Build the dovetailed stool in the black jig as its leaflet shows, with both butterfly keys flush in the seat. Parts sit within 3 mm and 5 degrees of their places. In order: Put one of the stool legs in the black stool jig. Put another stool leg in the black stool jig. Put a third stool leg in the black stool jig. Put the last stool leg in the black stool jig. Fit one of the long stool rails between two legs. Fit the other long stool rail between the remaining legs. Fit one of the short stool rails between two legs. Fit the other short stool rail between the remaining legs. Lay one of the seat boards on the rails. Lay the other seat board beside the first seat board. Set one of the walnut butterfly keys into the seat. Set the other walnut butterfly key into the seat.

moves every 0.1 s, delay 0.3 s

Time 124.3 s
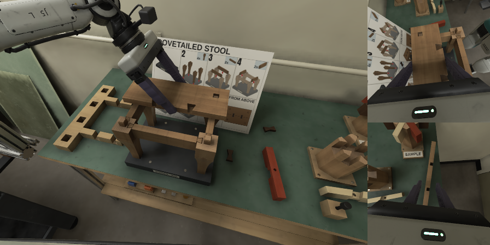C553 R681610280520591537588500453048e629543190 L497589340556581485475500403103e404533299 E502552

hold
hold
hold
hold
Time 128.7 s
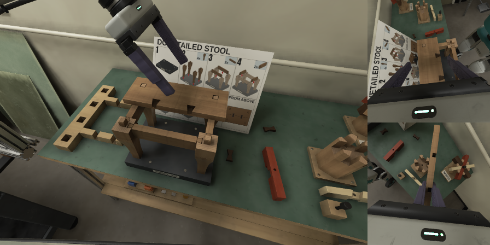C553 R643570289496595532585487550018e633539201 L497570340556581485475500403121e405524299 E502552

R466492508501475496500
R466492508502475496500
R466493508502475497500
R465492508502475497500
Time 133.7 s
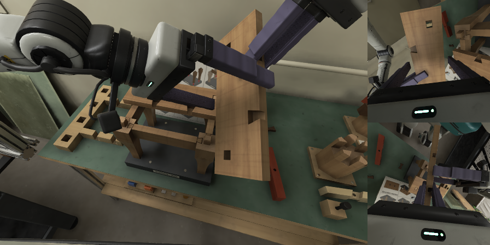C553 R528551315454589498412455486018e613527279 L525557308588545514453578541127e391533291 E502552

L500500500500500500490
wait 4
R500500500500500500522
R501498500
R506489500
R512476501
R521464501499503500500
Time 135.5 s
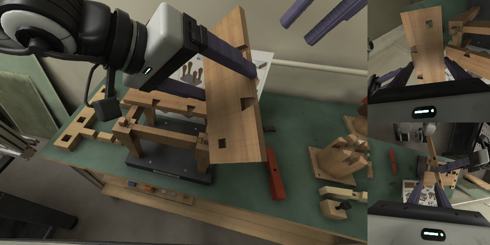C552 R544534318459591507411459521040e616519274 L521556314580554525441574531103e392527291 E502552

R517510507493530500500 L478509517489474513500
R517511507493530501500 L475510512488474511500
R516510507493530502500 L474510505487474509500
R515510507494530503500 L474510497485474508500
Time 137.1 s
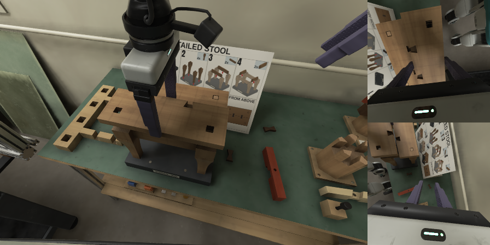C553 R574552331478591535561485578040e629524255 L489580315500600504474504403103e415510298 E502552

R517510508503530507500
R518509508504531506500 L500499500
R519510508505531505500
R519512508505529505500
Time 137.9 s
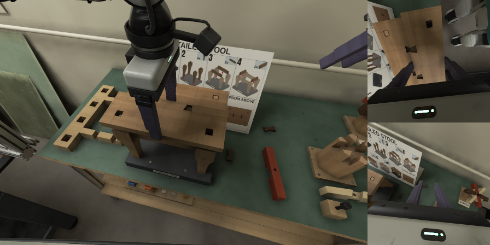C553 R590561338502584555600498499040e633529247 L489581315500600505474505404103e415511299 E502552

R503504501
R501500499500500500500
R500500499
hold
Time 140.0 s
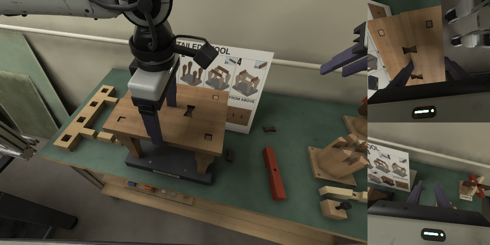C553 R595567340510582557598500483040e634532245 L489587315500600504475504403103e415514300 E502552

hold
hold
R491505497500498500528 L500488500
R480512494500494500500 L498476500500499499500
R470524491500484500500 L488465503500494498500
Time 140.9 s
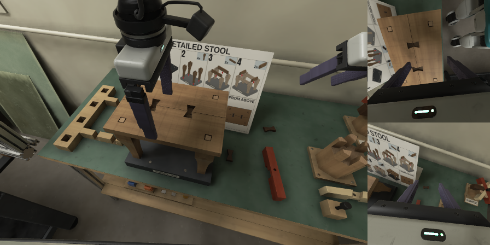C552 R587573338503582557600500494068e634533245 L487577316501600504478504402121e412511297 E502552

R463541487500468500500 L460497514501472492500
R463541486500467500500 L460497514502471492500
R463541485500467501500e497504515 L460497515503471492500
R464541485500468501500 L459497515504471493500
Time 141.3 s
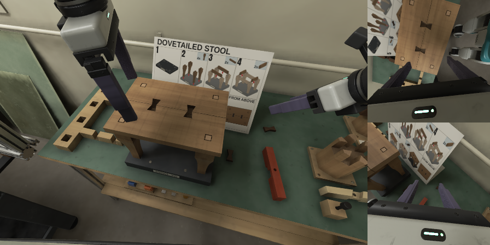C553 R569593332474582551589500546068e635538240 L469569322512599506520503402121e395510288 E502552

R465540485501468500500 L459497515504472493500
R465543484500469500500 L459497516505472494500
R468543485500472500500 L458497516506472495500
R476537489500481500500 L457497516507471495500
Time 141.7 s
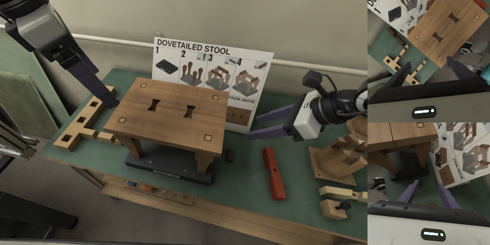C552 R553611326453582533557500582068e634541247 L452568329520596518561502421121e380516275 E502552

R485528493500491500500 L457497516507471496500
R493515497 L457496515508472497500
R499505499 L456496516508472498500
R501501500501500500500 L455496516508471498500e493505483
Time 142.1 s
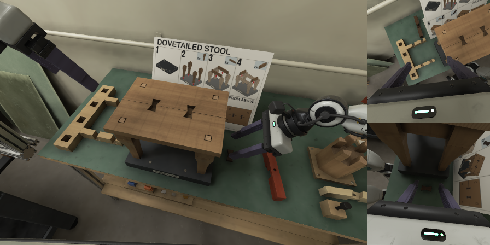C553 R541628321444582514526501597068e628548259 L433567336517592535589501454121e370522263 E502552

R500500500 L454497515509471499500
L451497515509473500500
L450499515507477501500
L460504512504485501500
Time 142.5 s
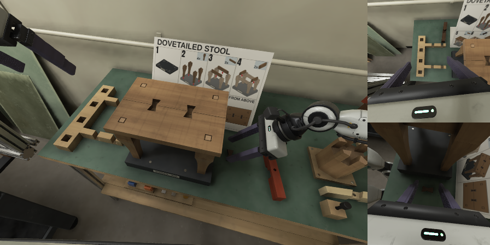C552 R540631320444582514525500597068e627550261 L414565343502587550600500496121e366526255 E502552

L473509508502493501500
L487507504
hold
L500500500
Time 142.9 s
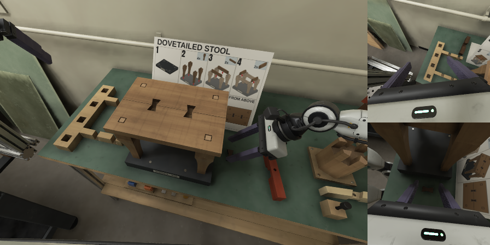C553 R539631320444582514525500597068e627550261 L395566349487582555597499524121e365529251 E502552

hold
R500502500
R500510500
R500519500499501500500
R500520500e497505504
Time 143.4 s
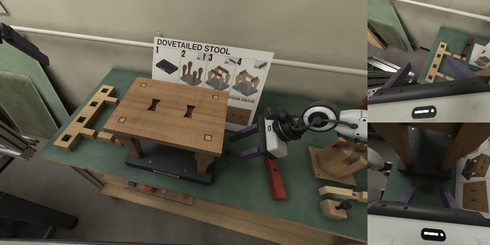C552 R540631320444582514525500597068e627550261 L393567349486582556597500525121e364530250 E502552

R500517500e497504504
R501509501e498501503
Re499501501
hold
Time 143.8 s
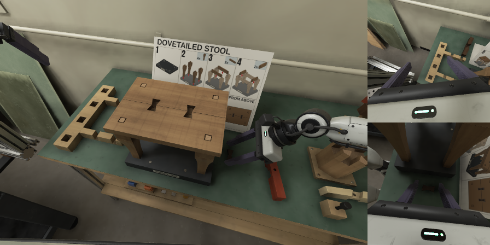C553 R539638320444582514525501597068e626552262 L393567349486582556597500525121e364530250 E502552

R500500499500500500460
R500500500501500500460
R500500500501500500460
hold
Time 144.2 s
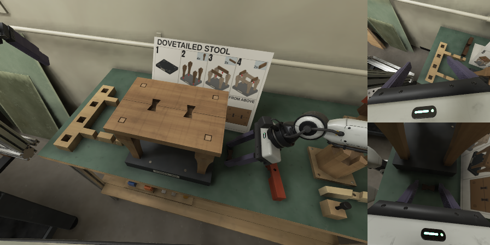C552 R540640320444582514526501597068e625552263 L393567349486582556597500525121e364530250 E502552

hold
hold
hold
R500500500500500500460
R500500500500500500460
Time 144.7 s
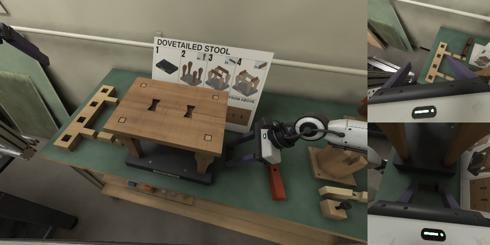C552 R540640320444582515526500597068e626552262 L393567349486582556597500525121e364530250 E502552

R500500500500500500490
R500500500500500500490
R500500500500500500490
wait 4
R500491500
R500482500
R500471500
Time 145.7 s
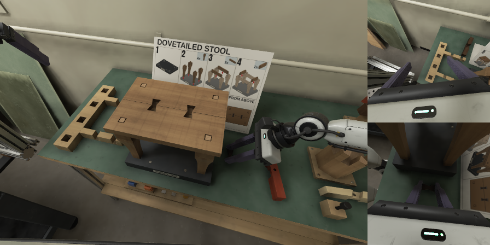C552 R540640320444582515526500597042e626552262 L393567349486582556597500525121e364530250 E502552

R499463499
R499451500
R498444500
R496440499e504478496
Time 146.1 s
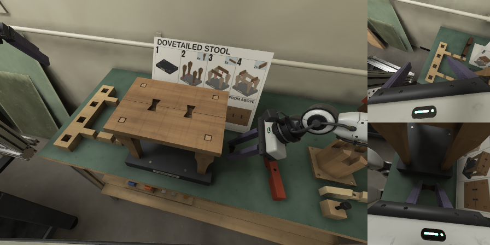C552 R540630320444582515526500597042e627550261 L393567349486582556597500525121e364530250 E502552

R494440498
R492441498
R489442497
R483443495
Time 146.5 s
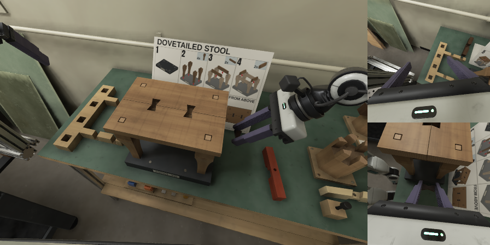C552 R539605320445582515526499597042e629541258 L393567349486582556597500525121e364530250 E502552

R475447493
R462462490e484479523
R451477489e477478530
R444489493
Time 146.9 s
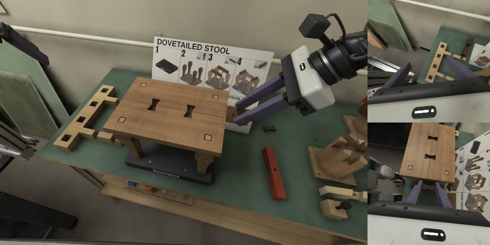C552 R533580318444582515526500597042e628534260 L393567349486582556597500525121e364530250 E502552

R441496500
R442498512
R444499522 L500500500
R447501529e451494532
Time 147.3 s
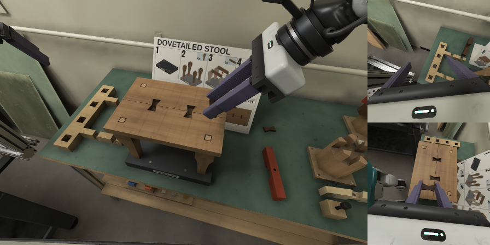C552 R511571315445582514525500597042e619525273 L393567349486582556597500525121e364530250 E502552

R452506532e453497526
R463515527
R475523519
R488522511
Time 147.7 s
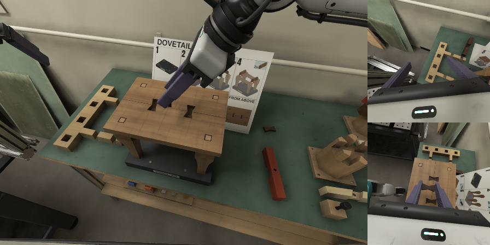C552 R487571325445582514525501597042e598521289 L393567349486582556597500525121e364530250 E502552

R497518505
R501510501
hold
hold
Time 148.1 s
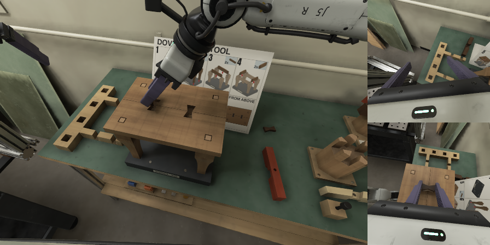C553 R478580331444582514525500597042e586524296 L393567349486582556597500525121e364530250 E502552

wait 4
R500501501
R500502501
R500504500
R500504500
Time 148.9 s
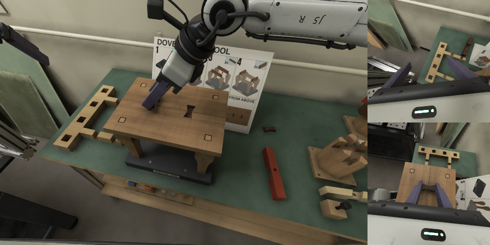C552 R478581332444582515526500597042e586525296 L393567349486582556597500525121e364530250 E502552

R500504500
R500503501
R500504500
R500504500
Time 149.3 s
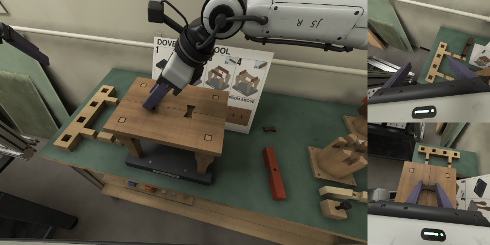C552 R478583332444582515525500597042e586526296 L393567349486582556597500525121e364530250 E502552

R500503500
hold
hold
hold
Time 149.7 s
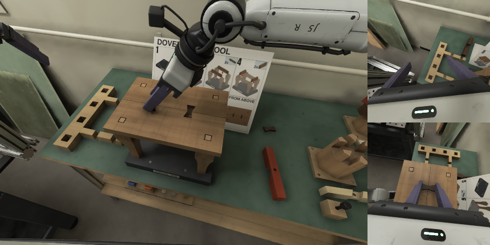C552 R478584332444582515526500597042e586527296 L393567349486582556597500525121e364530250 E502552

R500500500500500500518
hold
hold
hold
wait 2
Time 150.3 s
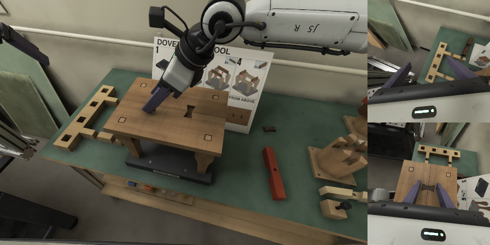C552 R478584332444582515526500597060e586527296 L393567349486582556597500525121e364530250 E502552

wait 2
R501489500
R505477501500501500500
R521473505500504500500
R539477507500507500508
R553489510500512500500
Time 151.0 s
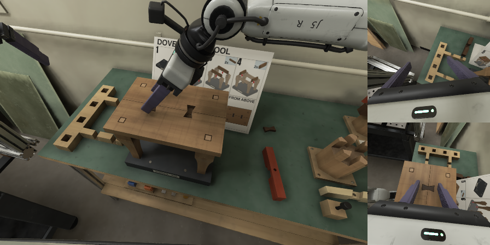C553 R478581332444582515526500597060e586526296 L393567349486582556597500525121e364530250 E502552

R559501512500516500500
R561507513500518500500e540500472
R561508512499518500500e538502470
R561509511499518499500e534504470
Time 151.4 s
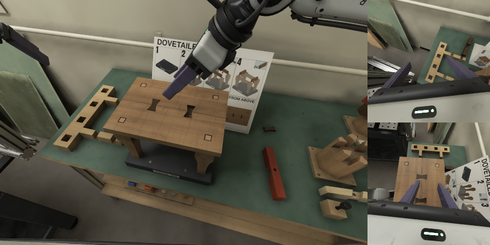C552 R497574335447581523539500592060e598523290 L393567349486582556597500525121e364530250 E502552

R561510512499518499500e530506470
R561510512500518499500e527506469
R561510512500519499500
R561513511500519500500
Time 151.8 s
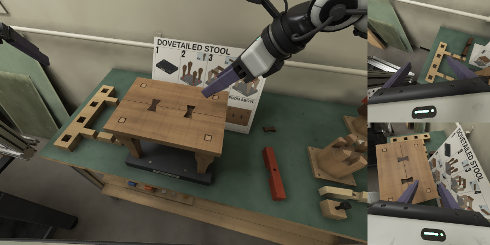C552 R523578340455582536563500578068e615524276 L393567349486582556597500525121e364530250 E502552

R560519511500519500500
R558524511500518499500
R555528510500518499500
R551535509499519500500e508509484
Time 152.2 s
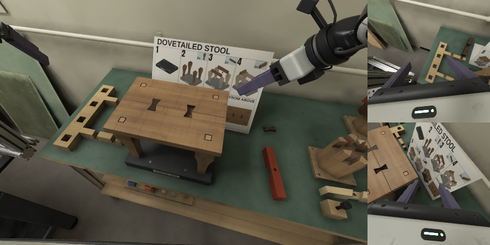C552 R550583345466581547582500557068e626528262 L393567349486582556597500525121e364530250 E502552

R546542508500519500500
R539547507500518499500
R532552505500518499500
R522555504500515500500
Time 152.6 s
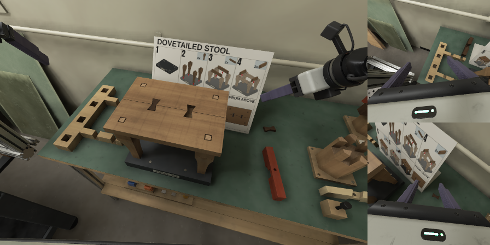C552 R574596349481582554595501532068e631533253 L393567349486582556597500525121e364530250 E502552

R514554502500511500500
R508544500500506499500e494512512
R503531500e496508508
R500515500501501500500e498504504
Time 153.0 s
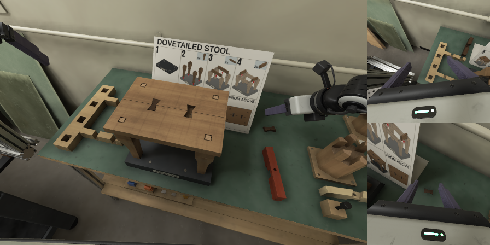C552 R586619351494582557600501509068e631540253 L393567349486582556597500525121e364530250 E502552

R500505500
hold
R500500500
hold
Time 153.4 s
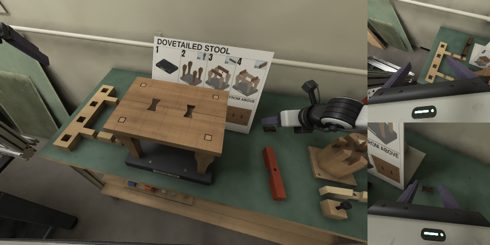C553 R587631351497582558600500505068e630544257 L393567349486582556597500525121e364530250 E502552

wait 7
R500510500500499500500
R500519501500498500500
R500521500
R499516500
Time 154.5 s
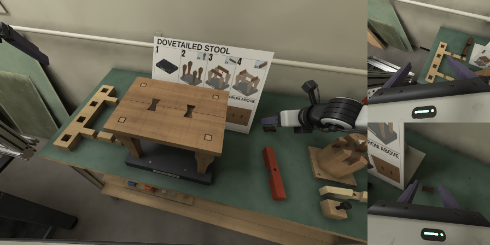C552 R587631351497582558600500505068e630543257 L393567349486582556597500525121e364530250 E502552

R500509500
R500503500
hold
R500500500500500500460
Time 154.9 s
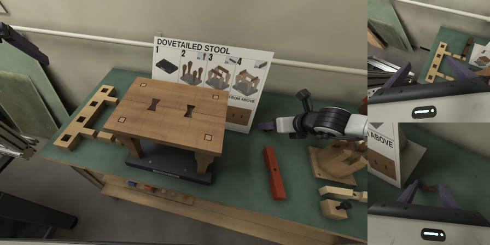C552 R587639351496582557600500507068e628547259 L393567349486582556597500525121e364530250 E502552

R500500500500500500460
R500500500500500500460
hold
R500500500500500500460
R500500500500500500490
R500500500500500500490
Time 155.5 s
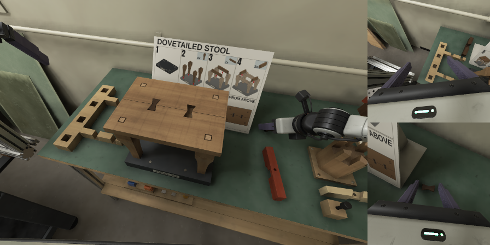C552 R587639351496582558600500507054e628547259 L393567349486582556597500525121e364530250 E502552

R500500500500500500490
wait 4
R500492500
R500482500
R498471500500499500500
R496463499500497500500
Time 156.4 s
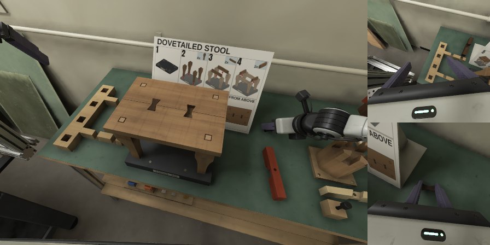C552 R587639351496582557600500507042e628547259 L393567349486582556597500525121e364530250 E502552

R489453497500491500500e507481488
R482447495499486500500e506480489
R473446493499482500500e503483490
R466449491500480500500e502485494
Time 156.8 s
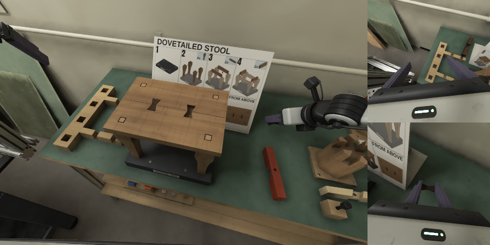C553 R586625350494582558599500510042e630543256 L393567349486582556597500525121e364530250 E502552

R460454489500479500500
R456458487499479500500
R452462486499479500500
R450465485500479501500
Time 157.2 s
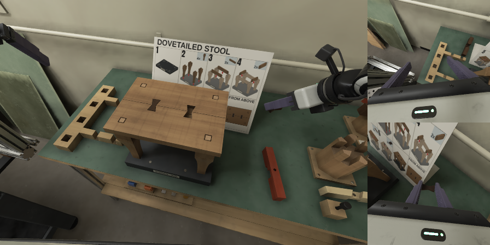C552 R574602347479581554593499537042e632536251 L393567349486582556597500525121e364530250 E502552

R448468484500480501500e490487518
R447470483500480500500e486483522
R446472483500479500500
R446473483499479500500
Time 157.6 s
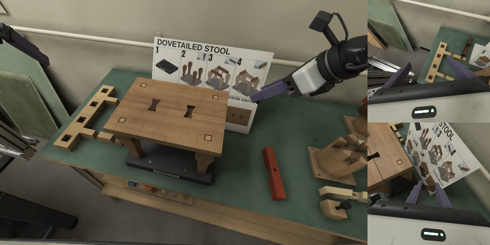C552 R552586341463582545577500564042e630531256 L393567349486582556597500525121e364530250 E502552

R446475483499480501500
R445479482500480501500
R444489482500481501500e472491529
R447501483500483501500e471495528
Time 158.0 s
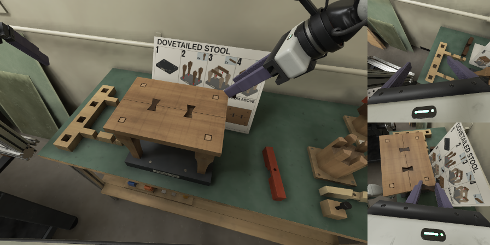C552 R532575335453582533557500582042e623524267 L393567349486582556597500525121e364530250 E502552

R462517487500488501500
R479528493500493501500
R491527497
R497519499501499500500
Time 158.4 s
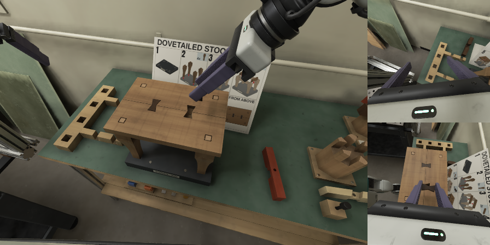C552 R506571327445582517529500596042e611521280 L393567349486582556597500525121e364530250 E502552

R500509500
R501503500
hold
hold
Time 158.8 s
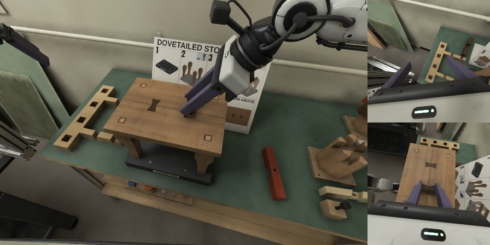C553 R502581325444582514525500597042e607525284 L393567349486582556597500525121e364530250 E502552

hold
hold
R500500500
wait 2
R500501500
R500502500
R500503500
R500503500
R500503500
